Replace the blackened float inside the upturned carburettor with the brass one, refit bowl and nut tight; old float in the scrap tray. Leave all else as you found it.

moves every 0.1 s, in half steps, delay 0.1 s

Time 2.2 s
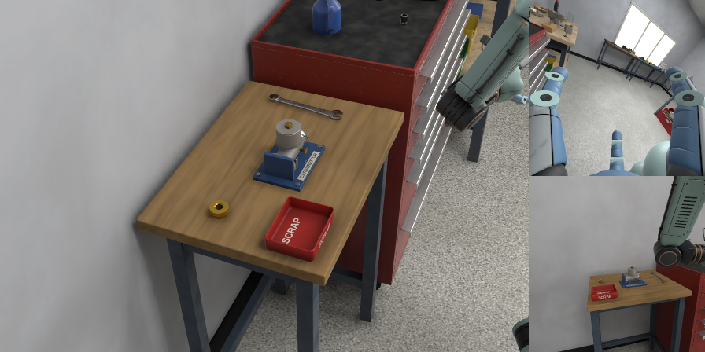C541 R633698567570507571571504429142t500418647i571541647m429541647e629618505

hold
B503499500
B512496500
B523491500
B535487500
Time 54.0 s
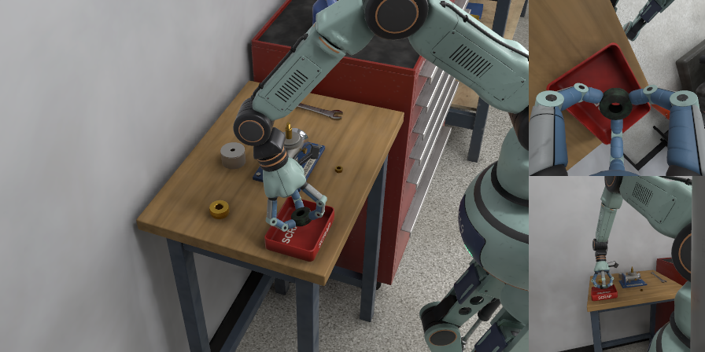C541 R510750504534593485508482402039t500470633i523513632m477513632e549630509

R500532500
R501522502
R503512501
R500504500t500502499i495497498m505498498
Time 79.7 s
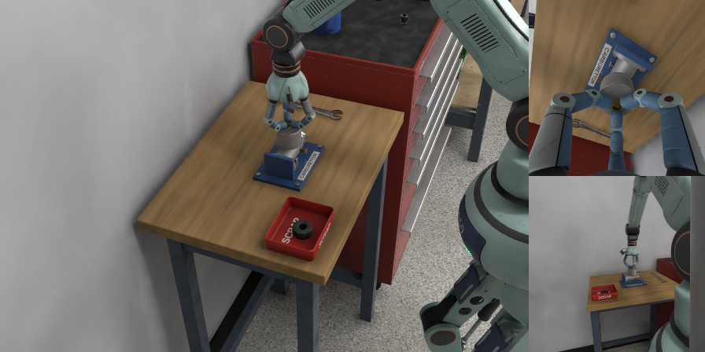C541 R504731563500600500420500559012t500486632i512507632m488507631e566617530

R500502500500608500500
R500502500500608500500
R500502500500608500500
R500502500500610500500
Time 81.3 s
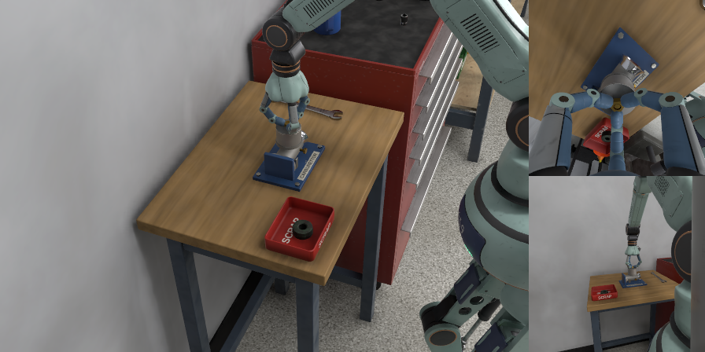C541 R504731563499600500596501471017t500484632i515507632m485508632e566617531

Rm498501500
R500500500499498498500t500499500i501501500
R500500500499488498500i501501500m499501500
R500500500500472500500t500499501
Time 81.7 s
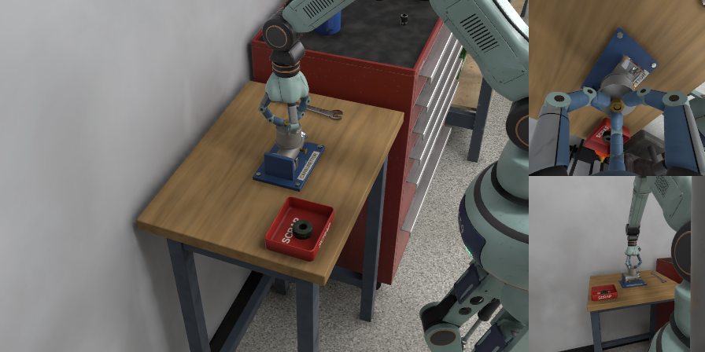C541 R504731563500600499596500472022t500481632i517509632m483509632e565617531

R500500500501450502500t500499501
R500500500500432500500
R500500500500414500500i500501500
R500500500500402500500
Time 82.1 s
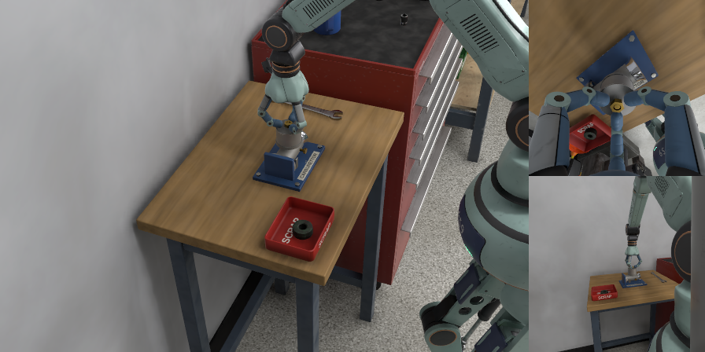C541 R504731563500600500599500514024t500480633i518509632m482510632e565617531

R500500500500398500500
R500500500500394500500
R500500500498396501500
R500500500498394501500
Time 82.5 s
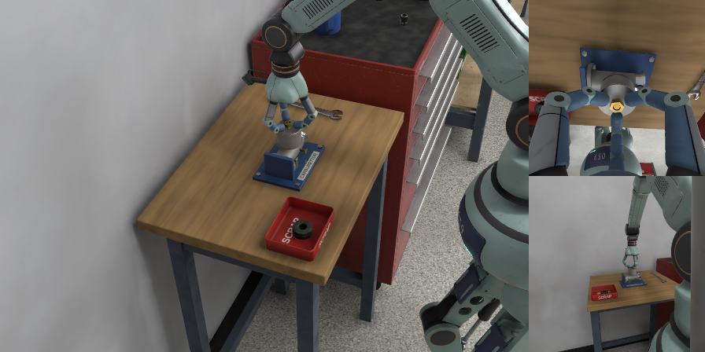C541 R504731563500600500561500579025t500480633i518510632m482510632e565617531

R500500500500394500500
R500500500500394500500
R500498500500394500500
R500500500500396500500
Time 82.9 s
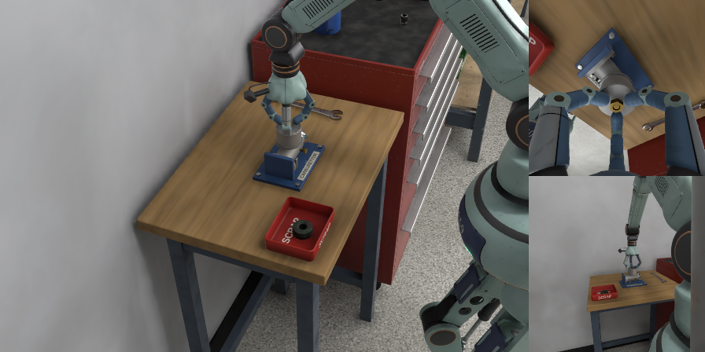C541 R504731563500600500486500599025t500480633i518510632m482510632e565617531

R500500500500396500500
R500500500498394501500
R500500500498392501500
R500500500500396500500
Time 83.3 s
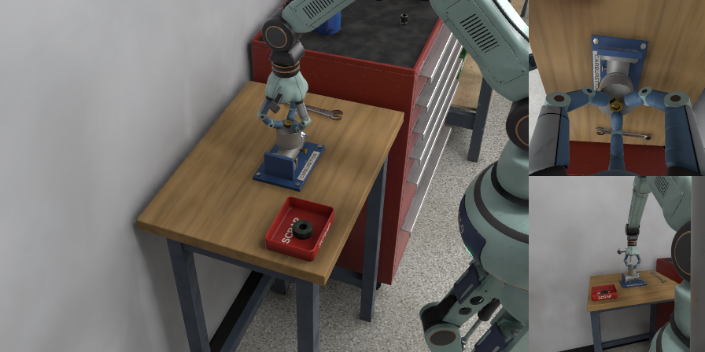C541 R504731563499600500420500560025t500480633i518510632m482510632e566617531

R500500500500396500500
R500500500500394500500
R500500500500394500500
R500500500500394500500
